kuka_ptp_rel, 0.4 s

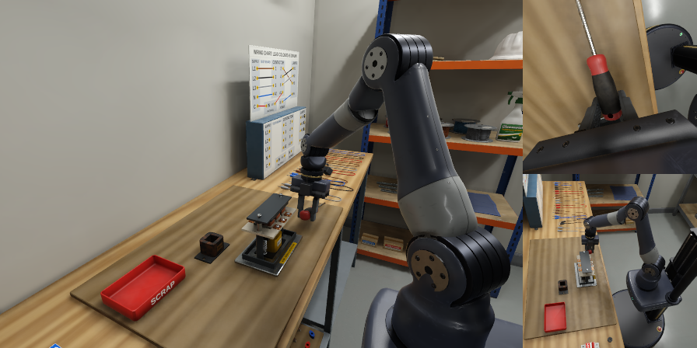R joints 44 36 90 8 59 -131, 387 -276 55, 2 14 -99, -99 11 -1, 33. Torso joints 480. Base. Camera 194 477 489, 39 -85 -36, -91 -42 -1

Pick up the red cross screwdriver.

PTP_REL {A1 11.87, A2 4.33, A3 -14.33, A4 29.74, A5 25.82, A6 7.51}
GRIP(1.2)
